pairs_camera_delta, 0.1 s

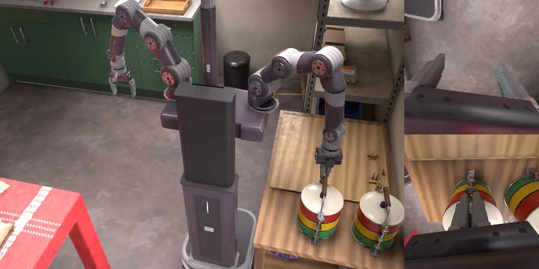R 497 156 1569, 5 75 66, 99 3 -11, 10. L -395 -213 1964, 5 74 67, -96 -15 24, 94. Base. Camera 1396, -5 -74 -67

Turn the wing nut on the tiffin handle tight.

R: position x=+0 y=+1 z=+0 rotation rx=-1.7 ry=-22.3 rz=-19.4 grip=+1 | L: position x=+0 y=+0 z=+0 | base forward=+0 left=+0 turn_left=+0.0
